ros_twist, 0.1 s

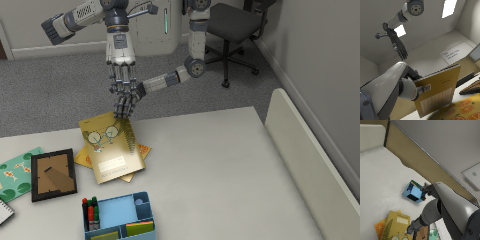R 516 -127 1142, 0 0 -100, 100 0 0, 96, tips 15 -12 123, 21 106 124, 4 106 125, -13 107 122, -28 104 102. L 361 -180 868, 89 -36 -29, -27 10 -96, 2, tips 16 -38 123, 21 -55 126, 5 -53 124, -12 -50 122, -28 -52 109. Camera 1342 -150 1760, -71 15 -69, 19 98 1

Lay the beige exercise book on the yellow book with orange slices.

right_twist: {linear: {x: 0.000, y: 0.000, z: 0.000}, angular: {x: 0.00, y: 0.00, z: 0.00}}
right_gripper: {position: 0.096}
right_thumb: {thumb_x: 0.000, thumb_y: 0.000, thumb_z: 0.000}
right_index: {index_x: 0.000, index_y: 0.000, index_z: 0.000}
right_middle: {middle_x: 0.000, middle_y: 0.000, middle_z: 0.000}
right_ring: {ring_x: 0.000, ring_y: 0.000, ring_z: 0.000}
right_little: {little_x: 0.000, little_y: 0.000, little_z: 0.000}
left_twist: {linear: {x: -0.033, y: -0.009, z: -0.094}, angular: {x: 0.23, y: 0.56, z: 0.05}}
left_gripper: {position: 0.000}
left_thumb: {thumb_x: 0.007, thumb_y: 0.135, thumb_z: 0.052}
left_index: {index_x: 0.010, index_y: -0.115, index_z: 0.058}
left_middle: {middle_x: 0.000, middle_y: -0.028, middle_z: 0.009}
left_ring: {ring_x: 0.000, ring_y: -0.030, ring_z: 0.010}
left_little: {little_x: 0.000, little_y: 0.000, little_z: 0.000}
